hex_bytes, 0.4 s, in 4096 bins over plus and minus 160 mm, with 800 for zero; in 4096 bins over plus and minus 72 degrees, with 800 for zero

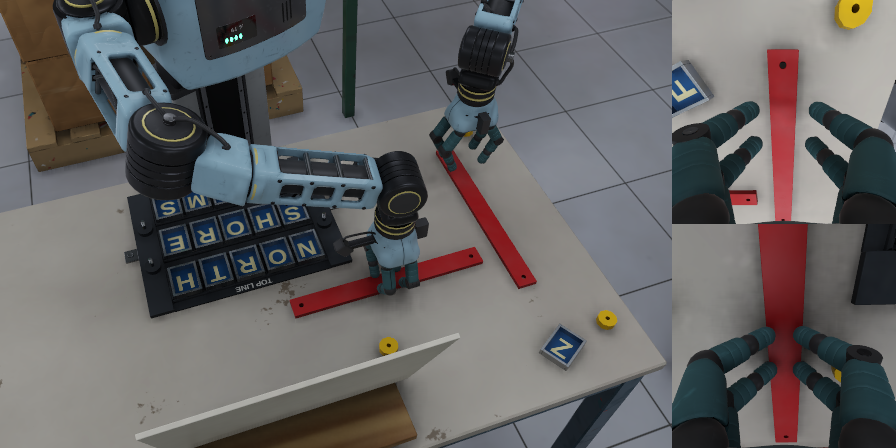R 84 882 600, 1 100 0, -32 0 95, 14, tips 19 -15 128, 19 16 129, -19 16 129, -19 -14 129. L 225 843 838, 0 100 0, 95 0 32, 42, tips 19 29 131, 19 -29 131, -19 -29 131, -19 29 131. Base. Camera 900, 0 78 63, 100 0 0

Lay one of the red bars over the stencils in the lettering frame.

7FF7F46F8800800800FFF7FF8077F18008008008007F67ED80080F7EF7FC801802800800800A01800800800800800800800800800800800800800800800
